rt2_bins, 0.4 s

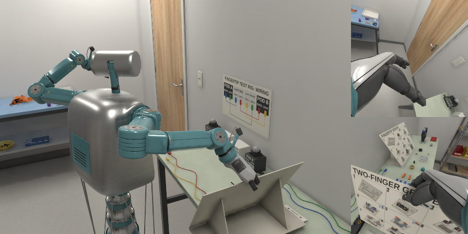R 201 -650 252, 62 2 -79, -30 -92 -26, 0, tips 17 39 124, 21 52 125, 4 50 123. L 280 459 484, 72 -46 -52, -33 -88 33, 96, tips 15 12 123, 21 -106 124, 4 -106 125. Base. Camera -593 -1160 849, 61 71 -35, 75 -66 -4

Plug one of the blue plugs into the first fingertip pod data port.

0 128 128 128 128 128 128 247 127 119 130 129 134 130 127 133 129 128 128 128 128 128 128 0 128 128 128 128 128 128 128 128 128 128 128 128
